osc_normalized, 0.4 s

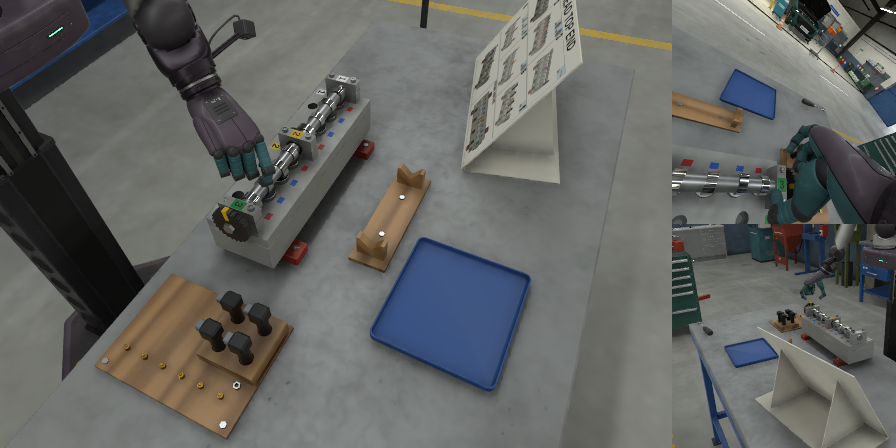R 522 56 1052, 1 -1 -100, 92 -38 1, 36, tips 15 11 112, 15 82 113, 6 43 74, -10 41 66, -22 39 59. Base. Camera 909 -358 1568, -33 56 -76, 89 45 -5

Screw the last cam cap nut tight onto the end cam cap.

[0.139, -0.540, -0.014, 0.015, 0.013, 0.291, 0.25, 0.000, 0.000, 0.000, 0.000, 0.000, 0.000, 0.000, 0.000, 0.000, 0.000, 0.000, 0.000, 0.000, 0.000, 0.000, 0.000, 0.000, 0.000]
